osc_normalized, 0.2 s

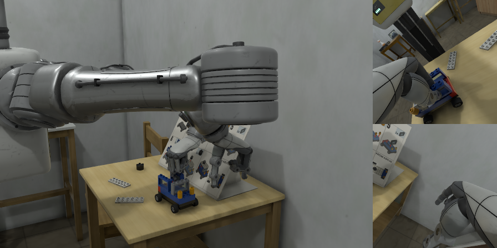R 522 -287 195, 2 9 -100, 99 -14 0, 56, tips 11 2 134, 16 100 136, 7 47 80, -11 43 71. L 569 22 81, -5 -2 -100, 100 2 -5, 0, tips 18 -45 133, 18 -57 135, 7 -49 68, -11 -47 60. Base. Camera -83 -928 566, 57 78 -25, 81 -59 0

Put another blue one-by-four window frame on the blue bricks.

[0.000, 0.000, 0.000, 0.000, 0.000, 0.000, -0.07, 0.000, 0.000, 0.000, 0.000, 0.000, 0.000, 0.000, 0.000, 0.000, 0.000, 0.000, 0.000, -0.013, 0.003, -0.006, 0.006, 0.043, 0.014, 1.00, 0.000, 0.000, 0.000, 0.000, 0.000, 0.000, 0.000, 0.000, 0.000, 0.000, 0.000, 0.000, 0.000, 0.000, 0.000]
